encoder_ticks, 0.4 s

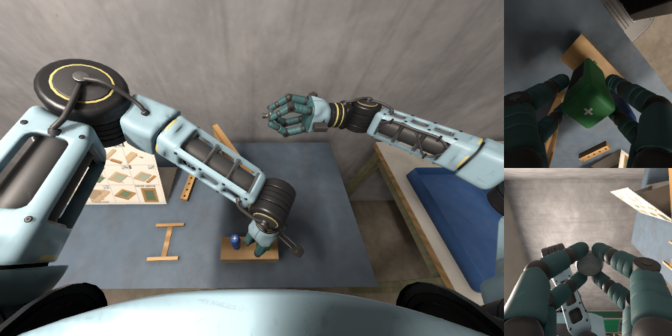R joints 75 56 -87 96 -2 50 -102, 490 -55 426, -1 100 1, 0 1 -100, 2, tips 19 -7 130, 19 12 130, -19 12 130, -19 -9 130. L joints 101 3 -114 120 -92 65 -111, 253 -37 208, -1 0 -100, -70 71 1, 38, tips 19 26 131, 19 -28 131, -19 -27 131, -19 27 131. Torso joints 832. Base. Head 0 55. Camera 126 -2 721, 57 0 -82, 0 -100 0
2904,2684,1055,3140,2029,2622,891,2,19,-7,130,19,12,130,-19,12,130,-19,-9,130,3192,2082,755,3411,1005,2786,790,38,19,26,131,19,-28,131,-19,-27,131,-19,27,131,832,0,0,2048,2047,2675

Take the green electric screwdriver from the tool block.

2904,2684,1056,3140,2030,2622,891,0,19,0,128,20,1,125,-18,3,127,-18,2,125,3164,2068,719,3394,964,2762,800,23,19,18,131,19,-20,131,-19,-20,131,-19,20,131,832,0,0,2048,2049,2675
